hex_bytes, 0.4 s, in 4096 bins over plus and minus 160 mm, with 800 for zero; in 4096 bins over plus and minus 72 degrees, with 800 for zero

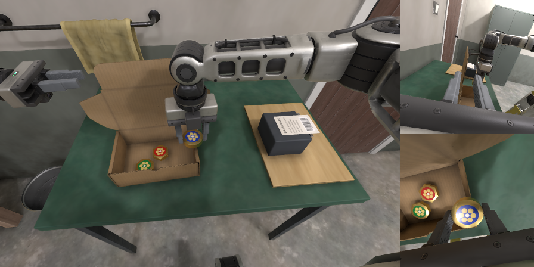R -20 373 303, 0 100 0, 99 0 15, 54. L -281 230 354, 99 0 15, 15 0 -99, 24. Base. Head -8 50. Camera 486, 0 76 64, 100 0 0

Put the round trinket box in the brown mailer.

7635A7A24800800800B43800800800800800800C8C800800800800800
